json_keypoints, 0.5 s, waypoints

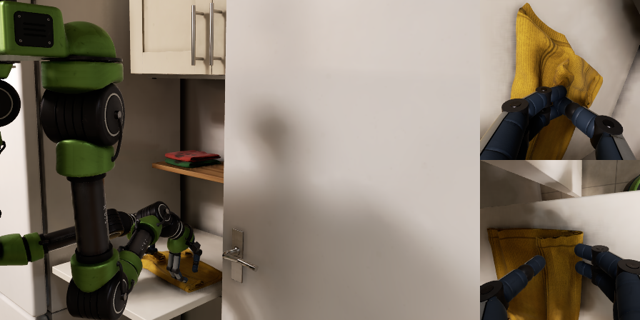R 520 -21 912, 26 0 -97, -97 -1 -26, 34, tips 0 -26 146, 12 25 146, -12 25 146. L 549 195 923, 59 13 -79, 78 17 61, 0, tips 0 1 144, 12 -1 146, -12 -1 146. Camera -379 -1027 1492, 73 66 -17, 67 -74 2
{"right": {"points": [488.7, -20.0, 1028.5, 545.8, -20.3, 919.5, 493.2, -20.8, 905.5], "thumb": [0.0, -26.2, 145.7], "index": [11.5, 25.3, 146.2], "middle": [-11.5, 25.3, 146.2]}, "left": {"points": [477.4, 179.2, 1018.4, 556.5, 196.5, 929.3, 541.0, 193.1, 917.1], "thumb": [0.0, 0.6, 143.7], "index": [11.5, -0.9, 146.2], "middle": [-11.5, -0.6, 146.1]}}

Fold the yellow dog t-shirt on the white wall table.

{"right": {"points": [488.3, -19.9, 1027.3, 546.5, -20.3, 918.9, 493.9, -20.6, 904.4], "thumb": [0.0, -26.1, 145.8], "index": [11.5, 25.7, 146.0], "middle": [-11.5, 26.0, 146.2]}, "left": {"points": [479.5, 179.1, 1024.1, 556.0, 196.0, 932.6, 539.4, 192.5, 920.4], "thumb": [0.0, -7.1, 138.2], "index": [11.5, 6.7, 141.5], "middle": [-11.5, 6.8, 141.6]}}
